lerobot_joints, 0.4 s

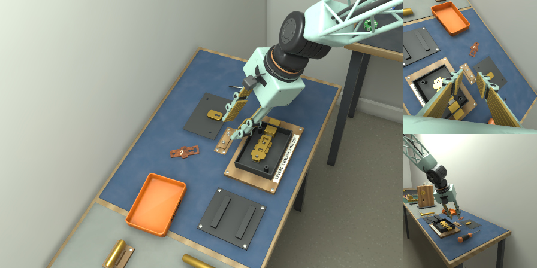R joints 20 51 87 46 28 72, 1007 -227 82, 44 21 -87, 71 -67 20, 45. Torso joints 146. Camera 683 345 990, 35 -46 -82, -88 -45 -13
{"j1.pos": 19.7, "j2.pos": 50.8, "j3.pos": 87.1, "j4.pos": 45.9, "j5.pos": 28.5, "j6.pos": 72.4, "grip.pos": 26, "t1.pos": 146.0}

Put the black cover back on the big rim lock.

{"j1.pos": 21.1, "j2.pos": 51.9, "j3.pos": 91.3, "j4.pos": 80.4, "j5.pos": 23.7, "j6.pos": 51.6, "grip.pos": 26, "t1.pos": 146.0}
